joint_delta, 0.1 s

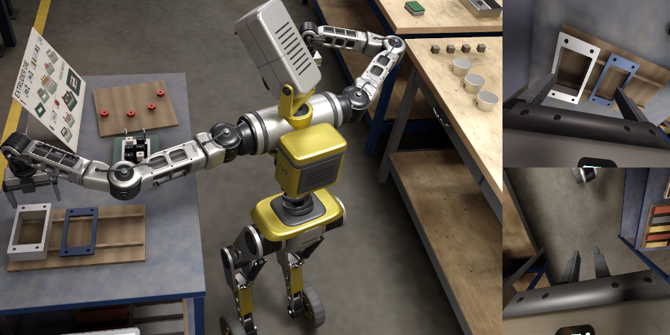R joints 107 62 -94 122 -78 96 72, 361 -239 183, 0 0 -100, 21 98 0, 24. L joints 104 99 -87 52 79 -102 -59, 201 740 156, 1 -2 -100, -20 -98 1, 110. Torso joints 412. Base. Camera -938 706 1320, 61 -36 -71, -45 -89 6

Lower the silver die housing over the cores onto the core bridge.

R500500500500500500500500 L482437497331492541337500 B500500500
